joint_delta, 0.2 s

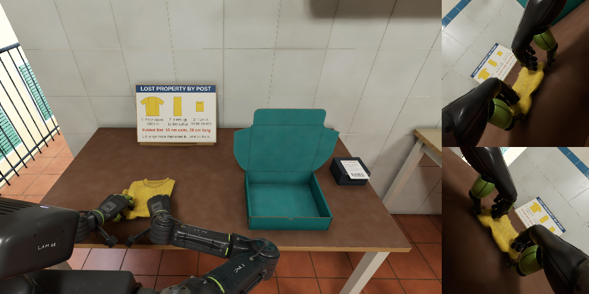R joints 53 41 -71 132 7 -75 52, 462 -64 832, 48 1 -88, 78 47 43, 24, tips 14 27 125, 21 66 125, 4 66 125, -12 66 122, -28 67 110. L joints 64 41 -83 132 8 -75 62, 460 60 831, 47 0 -88, -78 47 -41, 26, tips 15 -25 125, 21 -66 125, 4 -66 125, -13 -66 122, -28 -68 109. Torso joints 295. Base. Camera -121 -309 1572, 80 2 -60, 2 -100 -1

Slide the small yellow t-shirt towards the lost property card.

R505503504511524485497499t501501499i500500500m500500500r500499500l500500500 L505501506512525486497497t500497500i500500500m500500500r500500500l500500500 B500500500
